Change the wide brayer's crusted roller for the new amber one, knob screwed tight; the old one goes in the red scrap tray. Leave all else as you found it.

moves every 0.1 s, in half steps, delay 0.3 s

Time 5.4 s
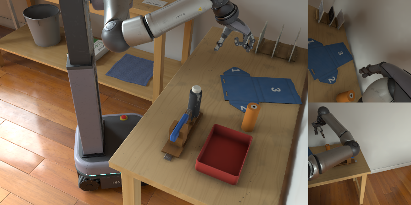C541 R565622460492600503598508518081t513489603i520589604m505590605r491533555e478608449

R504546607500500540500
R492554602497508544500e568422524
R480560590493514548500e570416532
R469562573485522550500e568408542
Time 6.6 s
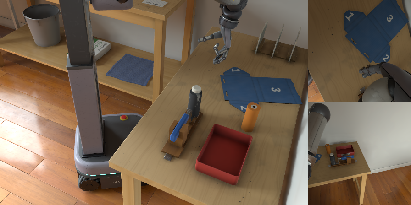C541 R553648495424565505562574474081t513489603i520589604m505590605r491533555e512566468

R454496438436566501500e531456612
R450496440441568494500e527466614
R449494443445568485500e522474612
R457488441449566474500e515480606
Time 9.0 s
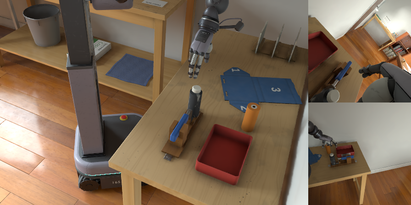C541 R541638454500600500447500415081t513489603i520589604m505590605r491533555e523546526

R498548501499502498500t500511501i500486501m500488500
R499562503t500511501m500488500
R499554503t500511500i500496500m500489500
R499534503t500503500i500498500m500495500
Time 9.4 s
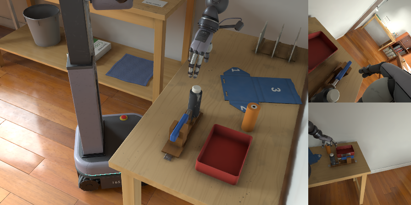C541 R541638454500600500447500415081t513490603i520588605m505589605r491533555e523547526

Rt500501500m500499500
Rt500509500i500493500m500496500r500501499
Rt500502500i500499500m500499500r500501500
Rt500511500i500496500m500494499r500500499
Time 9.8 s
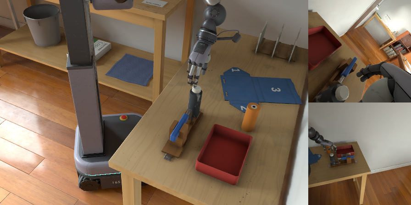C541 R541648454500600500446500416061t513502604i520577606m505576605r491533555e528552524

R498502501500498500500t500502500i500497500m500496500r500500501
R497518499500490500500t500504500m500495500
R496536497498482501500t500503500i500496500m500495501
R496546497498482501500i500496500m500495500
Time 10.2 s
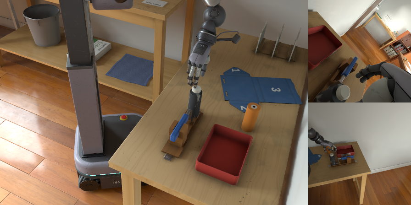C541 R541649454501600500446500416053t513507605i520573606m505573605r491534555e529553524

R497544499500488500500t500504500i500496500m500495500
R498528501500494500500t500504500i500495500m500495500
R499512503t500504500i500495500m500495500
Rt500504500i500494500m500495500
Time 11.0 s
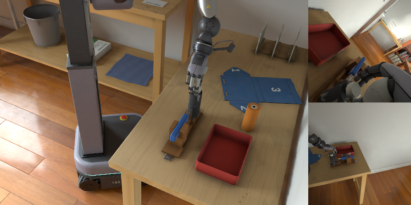C541 R540658454500600500456500410032t513516605i520562606m505561605r491534556e533558523

Rt500507499i500496499m500497499
Rt501518495i499492497m500493497r500500498
Rt503529489i498487495m500488494
Rt503530488i498486495m500487494r500500497
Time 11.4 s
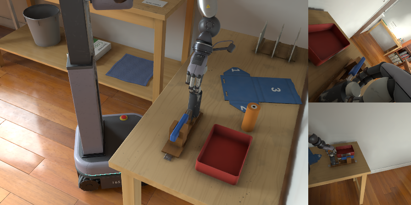C541 R540658454500600500456500410024t513519605i520556606m505555606r491534556e533558523

Rt504526491
Rt503521493i498488496m499489496r500500498
Rr500500498
Rm499490496r500500498
R499498503500498500500i498488497r500500498
R499498503500490500500t504525491i498487496m500489495r500500498
R499498503500478500500t504528489i498485495m500487494r500501498
R498498501500462500500t504522493i498488496m500490496r500501498
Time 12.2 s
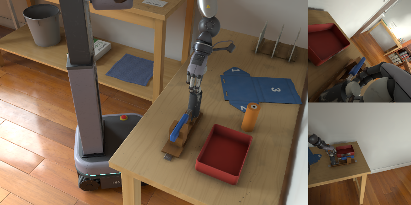C541 R540658454500600500456500410021t512521605i520555605m505555605r491534551e533558523

R498498501500446500500m499490496r500501498
R498498501500426500500t501522493
R498498501500408500500t498523492i498486496r500501499
R501498502500390500500t496526490i499484495m500491496
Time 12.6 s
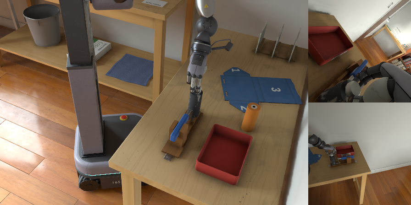C541 R540658454500600500467500406021t515522605i520556606m506554605r491535549e533558524

R502498504500378500500t494528489i499482494e509512469
R504498504500372500500t492528488i499480493m500492496
R503498505500368500500t491528488
R501498506502368499500t495524491i498483495m500492497e508524413
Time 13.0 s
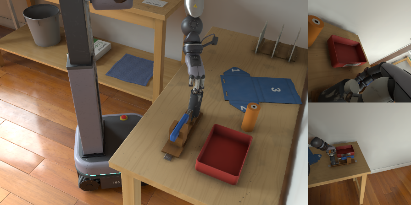C541 R540658453500600500519500402019t521523604i519557606m504551604r491536547e532557523

R500498504502368499500t501526489i497483494m500489495
R498498505500370500500t505528489m500487494
R498498505500370500500t506528489
R498498505501370502500t507528489
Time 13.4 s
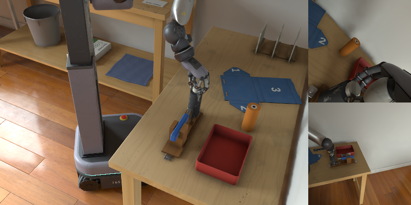C541 R541658453500600500584500446019t509523604i521555606m505554605r491536547e534560512

R497498504501370502500
R497498504501370502500
R497498504501370502500
R497498504501370502500t505529488m500489495
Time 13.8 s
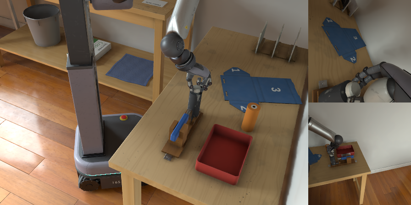C541 R541658453500600500597500525019t510522604i521555605m505553605r491536547e534566499

R497498504500370500500
R497498504500370500500
R499498503500370500500
R498498501498370501500t503521493i497487496m499493498
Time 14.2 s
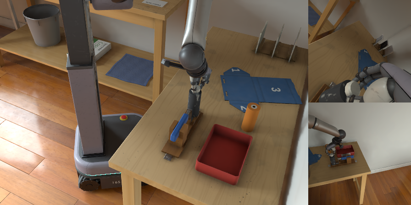C541 R541658454500600500548500588019t512522604i521555605m505553604r491536547e536574493

R498498501498370501500
R498498501500370500500
R498498501500370500500t504520493
R497498499500370500500e512494583
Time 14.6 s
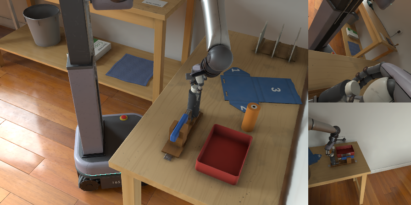C541 R541658454500600500469500595019t512523604i521556606m505553605r491536547e539580496

R497498499500368500500e509496598
R497498499501368502500e505506609
R497498499499370503500e498510617
R497498499500370500500t503523493i498485495m500492497
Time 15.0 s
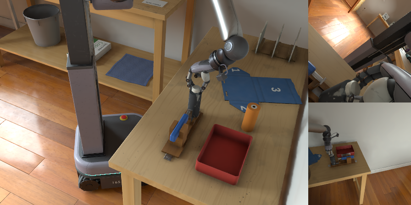C541 R541658454500600500410500543020t513522604i520556606m505553605r491536547e542581509

R497498499500370500500t503521493i498486495m500493497
R497498499500368500500t502523492i498485495
R500498500498374501500t502526491i498484495m500492497
R500496500498394501500t502529489i497483494m500491496
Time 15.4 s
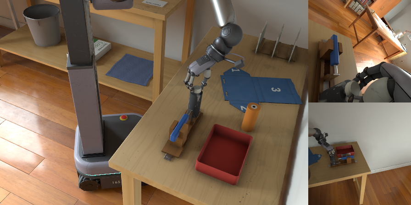C541 R540658454500600500407500464020t513522604i520556606m505553605r491536547e542581529

R501496502499420498500t503530488i497482494m500490496
R501498502499452498500t503529488i497481493e483454475
Rt501521493i498485495m500494497
hold
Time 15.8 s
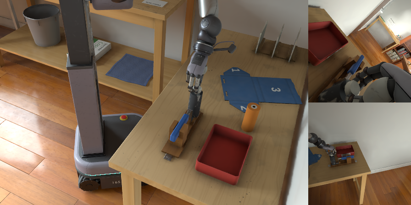C541 R540658454500600500458500409019t514522604i520556606m505552605r491536547e537569535

R501498502
Rm501494498
hold
Rt501520494i499486496
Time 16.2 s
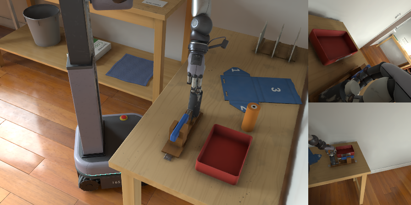C541 R540658454500600500478500402020t514522604i519556606m504553605r491536547e535564532

Rt500510498i500493499m500497499
Rt500499500i499500500m499500500
R499498503500504500500t500499500i499502500m499501500
R499498503500510500500t500498500i499503500m499503500
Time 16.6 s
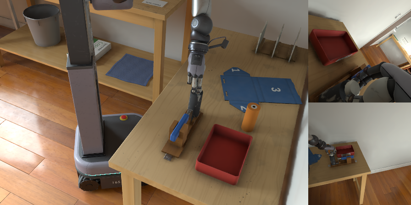C541 R540658454500600500478500402020t514522605i520556606m505553605r491536547e535564532

R499498503500526500500t500497500i500504500m500504500
R499498503500548500500t500493500i500507500m500509500r500499502
R499498503500576500500t500494499i500505499m501508500r500498505
R500500504500602500500t499497499r500498506
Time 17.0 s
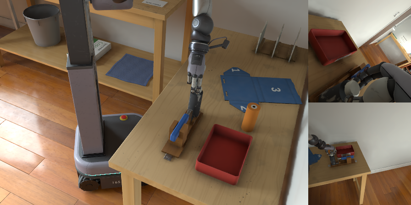C541 R540657454501600500474500403025t513519605i519559606m504555605r491536547e535564533

R500500504500618500500t499500500e530578474
R499500503500626500500i501500500r500500504
R496498502500628500500
R496498502500630500500
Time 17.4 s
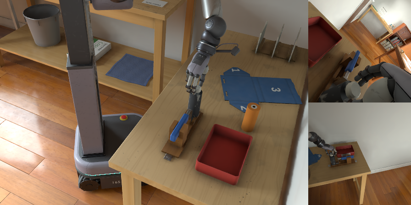C541 R540658454501600500431500427037t513514604i519564605m505564605r491534552e539577538

R497496504501630502500
R497498504501628502500
R497498504500628500500
R497498504500628500500
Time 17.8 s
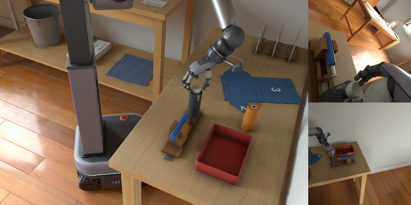C541 R541658454500600499400500499037t513515605i520564605m505564605r491534555e543586525

R498496501501628497500
R498496501501628497500e477466422
R498498501499628498500
R499498503500628500500e476456452
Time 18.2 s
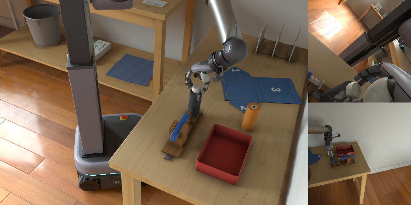C541 R541658454499600499430500571037t513515605i520564605m505564605r491534555e543588508

R499498503500628500500
R499498503502628499500
R498498501502628499500
R498498501500628500500
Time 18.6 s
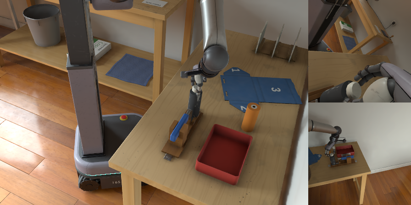C541 R541658454500600500502500600037t513515605i520564605m505564605r491534555e539582497

R498498501500628500500
R498498501500628500500
R498496501499628498500
R498498501500628500500
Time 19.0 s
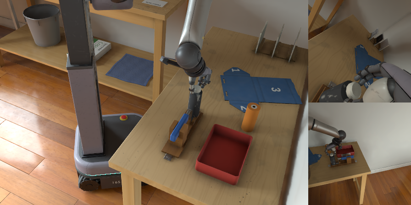C541 R541658454500600500573500568037t513515605i520564605m505564605r491534555e537575495

R498498501500628500500
R498498501500628500500
R498496501497628499500
R496496502497628499500
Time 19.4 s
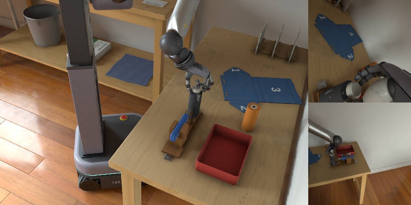C541 R541658453500600501600500494037t513515605i520564605m505564605r491534555e536567503

R497498504499628498500
R498498501500628500500
R498498501500628500500
R498496501500628500500
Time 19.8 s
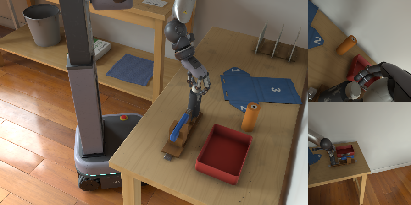C541 R540658453500600500565500424037t513515605i520564605m505564605r491534555e535562518

R497498504500616500500
R498498505501594502500e502500481
R498500505501562502500
R497498504499532503500
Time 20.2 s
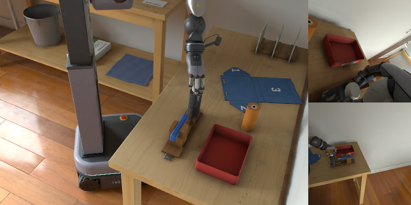C541 R540657453501600500491500400037t513515605i520564605m505564605r491534555e532557524

hold
hold
hold
hold
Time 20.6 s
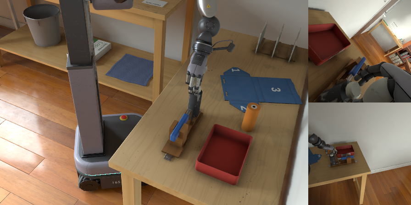C541 R540658454500600500456500410037t513515605i520564605m505564605r491534555e532557522

hold
hold
R499498498
hold
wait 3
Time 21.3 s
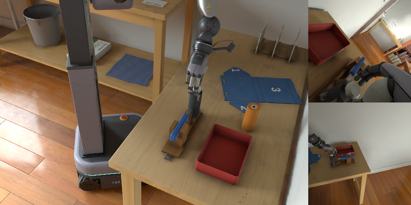C541 R540657454500600500456500410037t513515605i520564605m505564605r491534555e532557522

Rt500505500i500495500m500495500
R499498503499498498500
Rt500505500i500495500m500495500
R499498503t500500499i500495500m500495500
R499498503500498500500t500499500i500495500m500495500
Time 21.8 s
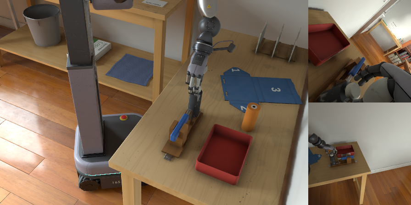C541 R540658453500600500456500410035t513515605i520563605m505563605r491534555e532557521

R499498503500496500500i500495500m500495500
R499498503500490500500i500495500m500495500
R499498503500482500500t500504499i499498499m500499499
R499498503500460500500t501513497i499495498m500496498r500500499
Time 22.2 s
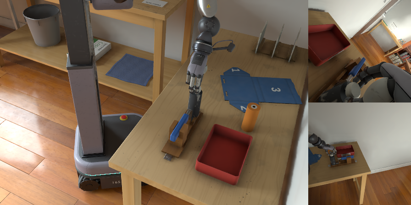C541 R540658453500600500457500410027t512517604i520557605m505556605r491534555e532557522

R499498503500438500500t502520495i498492497m500493496r500500497
R501498502500410500500t501521494i499489496m500491496
R499498503500390500500i499488496m499490496e509516513
R499498503500378500500r500500498
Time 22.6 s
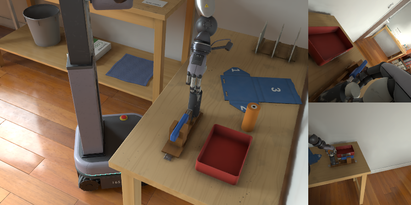C541 R540658453500600500468500405023t513518604i520555605m505554605r491534555e532557523

R500498504500374500500r500500498
R500498504500372500500r500500498
R500498504500372500500e517530427
R500498504502372499500r500501498
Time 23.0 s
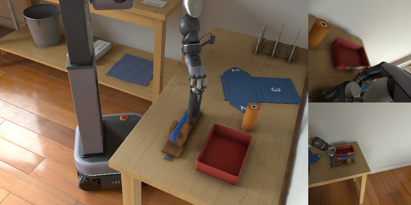C541 R540658453500600500530500405021t513520604i521554605m505553604r491534552e533559525

R499498503502372499500
R499498503502372499500
R499498503500374500500m501492497r500501498e503540429
R499498503500374500500
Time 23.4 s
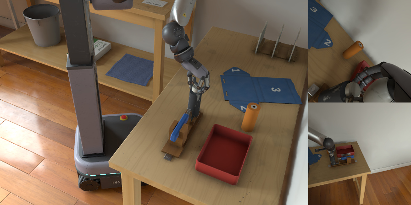C541 R541658453500600500589500455021t513520604i521554605m504553604r491534550e537564513

R499498503500372500500
R497498504501372502500
R497498504501372502500
R497498504501374502500
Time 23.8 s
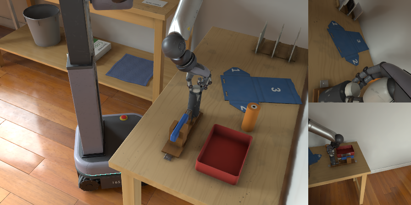C541 R541657453500600500595500532021t513520604i521554605m505553604r491536548e537571500

R499498503500374500500
R499498503500374500500
R498498501500374500500
R498498501500374500500
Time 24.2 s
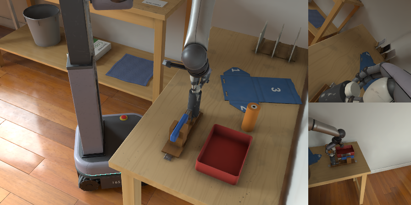C541 R541657454500600500543500590021t513520604i521554605m506553605r491536547e538578495

R498498501500372500500
R498498501501372502500
R498498501501372502500
R498498501500374500500
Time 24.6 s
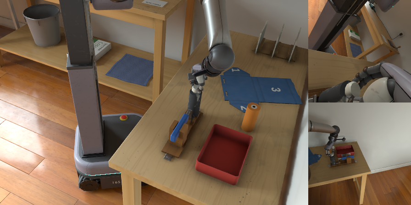C541 R541657454500600500466500594021t513520604i521554605m506553605r491536547e541584499

R496498502500374500500
R496498502500372500500
R499498503500372500500
R501496502500372500500
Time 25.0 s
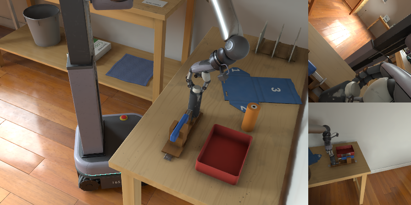C541 R541657454500600500409500541021t513520604i521554605m506553605r491536547e543586512

R499498503500372500500
R499498503500372500500
R498498501498376501500e468418520
R498498501498394501500
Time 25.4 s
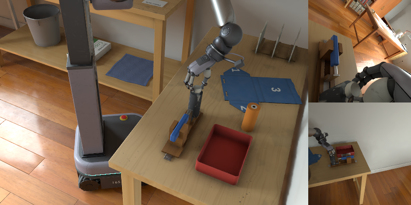C541 R540657454500600500407500463021t513520604i521554605m506553605r491536547e542582530

R499498503500418500500e474424470
R501496502499450498500
hold
hold
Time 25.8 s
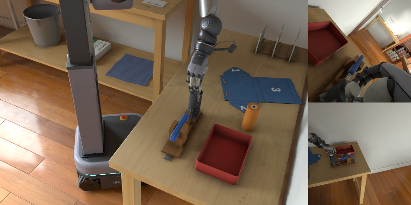C541 R540657453500600500458500409021t513520604i521554605m506553605r491536547e537570535

R500498504500500500500
hold
Rt501515496i498491497m499493497
Rt500505499i499497499m500498499
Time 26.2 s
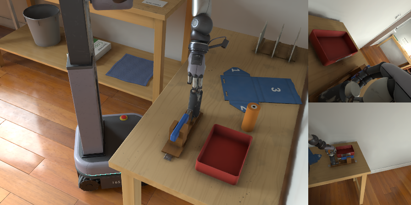C541 R540657453500600500479500402021t513520604i521554605m506553605r491536547e535564532

R499498503500502500500t500499500i500501500m500501500
R499498503500508500500t500498500i500502500m500502500
R499498503500516500500t500497500i500503500m500503500
R499498503500534500500t500496500i500504500m500503500
R499498503500556500500t500495500i500507500m500509500r500499504
R499498503500586500500t500497500m500507500
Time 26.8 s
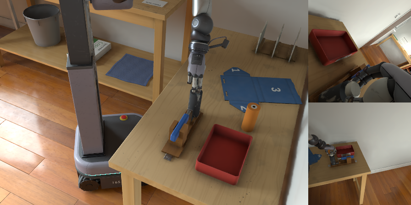C541 R540657454500600500477500403025t513519604i521557605m506556605r491536547e535564533

R501500502500610500500i499503500r500499505
R501500502500624500500i499501500r500499504
R499498503500630500500r500499504
R497498504498632501500
